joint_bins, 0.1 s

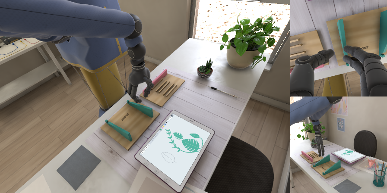R joints 121 32 -122 131 -68 11 -73, 569 -153 110, -1 -8 -100, -24 -97 8, 25, tips 0 -25 176, 15 23 178, -15 23 177. Torso joints 548. Base. Camera 1013 -507 698, -53 45 -72, 73 67 -12

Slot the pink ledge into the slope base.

126 125 131 128 128 130 157 43 128 128 128 128 128 128 128 128 128 130 128 128 128
